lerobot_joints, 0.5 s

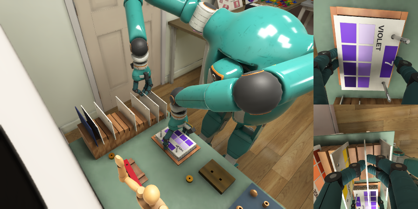R joints 117 88 -122 132 -92 58 62, 341 -298 885, 0 0 -100, -100 1 0, 0, tips 0 -6 145, 12 7 146, -12 8 146. L joints 112 20 -110 101 -89 54 103, 351 -44 792, 2 2 -100, 100 1 2, 101, tips 0 62 146, 12 -56 147, -12 -57 147. Torso joints 463. Base. Camera 728 307 1472, -45 -58 -68, -78 62 -1
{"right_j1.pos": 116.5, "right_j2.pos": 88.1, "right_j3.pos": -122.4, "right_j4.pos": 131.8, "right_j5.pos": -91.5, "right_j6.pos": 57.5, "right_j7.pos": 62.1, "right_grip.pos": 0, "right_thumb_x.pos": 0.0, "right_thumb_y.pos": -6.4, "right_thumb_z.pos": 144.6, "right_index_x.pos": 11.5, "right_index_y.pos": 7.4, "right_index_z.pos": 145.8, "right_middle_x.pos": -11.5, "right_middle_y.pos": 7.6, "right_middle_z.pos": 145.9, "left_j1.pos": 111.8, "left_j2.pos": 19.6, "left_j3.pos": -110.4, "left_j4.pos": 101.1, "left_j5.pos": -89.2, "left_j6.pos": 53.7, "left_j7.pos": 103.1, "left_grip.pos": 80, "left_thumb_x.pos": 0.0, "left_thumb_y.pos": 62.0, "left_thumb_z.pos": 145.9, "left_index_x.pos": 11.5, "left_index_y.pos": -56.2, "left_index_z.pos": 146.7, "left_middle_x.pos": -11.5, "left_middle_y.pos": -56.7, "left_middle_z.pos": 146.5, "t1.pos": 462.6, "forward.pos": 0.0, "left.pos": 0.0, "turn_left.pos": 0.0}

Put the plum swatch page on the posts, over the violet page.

{"right_j1.pos": 122.8, "right_j2.pos": 93.5, "right_j3.pos": -118.1, "right_j4.pos": 132.8, "right_j5.pos": -83.2, "right_j6.pos": 66.1, "right_j7.pos": 57.4, "right_grip.pos": 0, "right_thumb_x.pos": 0.0, "right_thumb_y.pos": 18.5, "right_thumb_z.pos": 129.0, "right_index_x.pos": 11.5, "right_index_y.pos": -11.5, "right_index_z.pos": 135.8, "right_middle_x.pos": -11.5, "right_middle_y.pos": -10.7, "right_middle_z.pos": 136.0, "left_j1.pos": 111.7, "left_j2.pos": 19.5, "left_j3.pos": -110.5, "left_j4.pos": 101.1, "left_j5.pos": -89.3, "left_j6.pos": 53.7, "left_j7.pos": 103.2, "left_grip.pos": 88, "left_thumb_x.pos": 0.0, "left_thumb_y.pos": 67.6, "left_thumb_z.pos": 145.5, "left_index_x.pos": 11.5, "left_index_y.pos": -62.5, "left_index_z.pos": 146.5, "left_middle_x.pos": -11.5, "left_middle_y.pos": -62.8, "left_middle_z.pos": 146.4, "t1.pos": 462.7, "forward.pos": -0.1, "left.pos": 0.0, "turn_left.pos": 0.0}
